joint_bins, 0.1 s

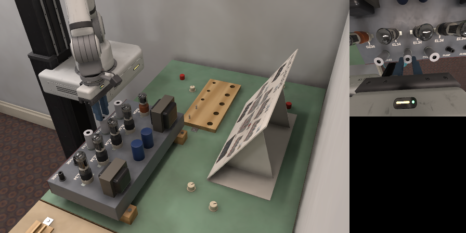R joints 51 12 137 0 30 -50, 280 -268 166, 1 -1 -100, -1 -100 1, 22. Torso joints 534. Base. Camera 861 -896 795, -36 69 -62, 90 42 -6

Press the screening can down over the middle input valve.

128 128 128 128 128 128 27 128 128 128 128
